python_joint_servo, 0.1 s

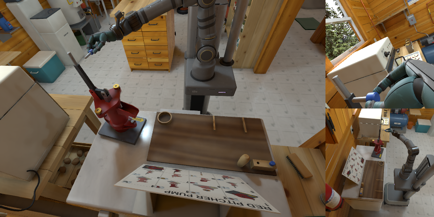R joints 88 1 17 106 99 23 -25, 333 -464 419, 95 -17 -27, -17 -98 1, 6, tips 13 27 104, 13 52 105, 5 38 52. Torso joints 580. Base. Camera 846 -90 722, -61 -15 -78, -13 99 -9
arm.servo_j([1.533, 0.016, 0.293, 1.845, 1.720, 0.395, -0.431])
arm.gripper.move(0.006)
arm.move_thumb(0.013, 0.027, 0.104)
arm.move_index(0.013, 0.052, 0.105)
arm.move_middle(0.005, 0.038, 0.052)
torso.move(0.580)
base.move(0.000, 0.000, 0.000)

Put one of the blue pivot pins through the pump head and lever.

arm.servo_j([1.574, 0.150, 0.373, 1.985, 2.308, 0.452, -1.087])
arm.gripper.move(0.000)
arm.move_thumb(0.015, 0.042, 0.098)
arm.move_index(0.016, 0.036, 0.099)
arm.move_middle(0.005, 0.038, 0.053)
